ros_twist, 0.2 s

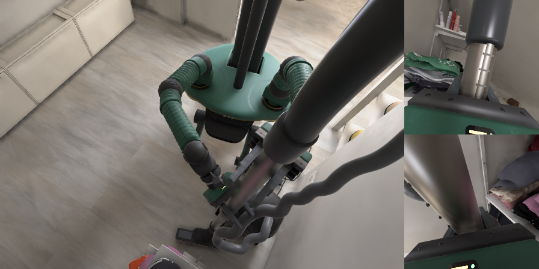R 702 150 726, 43 77 -47, 86 -51 -4, 44. L 734 84 1106, 89 -41 20, -42 -91 0, 43. Base. Camera 865 30 1514, -45 -11 -88, -30 95 4

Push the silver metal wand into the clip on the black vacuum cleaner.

right_twist: {linear: {x: 0.001, y: -0.001, z: 0.019}, angular: {x: 0.00, y: 0.00, z: 0.00}}
right_gripper: {position: 0.033}
left_twist: {linear: {x: -0.001, y: 0.001, z: 0.018}, angular: {x: 0.00, y: 0.00, z: 0.00}}
left_gripper: {position: 0.033}
cmd_vel: {linear: {x: 0.000, y: 0.000}, angular: {z: 0.00}}
